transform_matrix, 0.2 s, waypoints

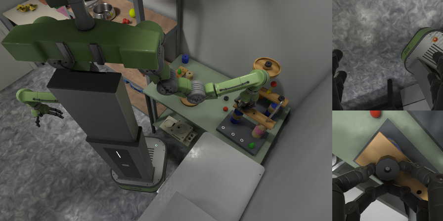R 149 -695 958, 1 0 -100, 16 -99 0, 30, tips 16 -23 146, 18 23 147, -18 6 141, -18 -6 141. L 10 509 842, 0 0 -100, 51 -86 0, 126, tips 18 74 147, 18 -74 147, -18 -74 147, -18 74 147. Base. Camera -546 -357 1942, 53 9 -84, 12 -99 -3
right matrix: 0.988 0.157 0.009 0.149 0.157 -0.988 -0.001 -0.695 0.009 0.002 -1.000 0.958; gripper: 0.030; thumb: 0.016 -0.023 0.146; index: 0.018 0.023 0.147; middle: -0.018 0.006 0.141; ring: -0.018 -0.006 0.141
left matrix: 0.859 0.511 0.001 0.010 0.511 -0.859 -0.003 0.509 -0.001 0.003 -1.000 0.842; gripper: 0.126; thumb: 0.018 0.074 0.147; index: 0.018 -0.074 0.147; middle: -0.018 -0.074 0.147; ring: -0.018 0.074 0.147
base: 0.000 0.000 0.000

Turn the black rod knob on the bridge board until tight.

right matrix: 0.989 0.148 0.004 0.149 0.148 -0.989 0.002 -0.695 0.004 -0.001 -1.000 0.955; gripper: 0.032; thumb: 0.016 -0.024 0.145; index: 0.018 0.025 0.146
left matrix: 0.859 0.511 0.000 0.011 0.511 -0.859 -0.001 0.508 -0.001 0.001 -1.000 0.842
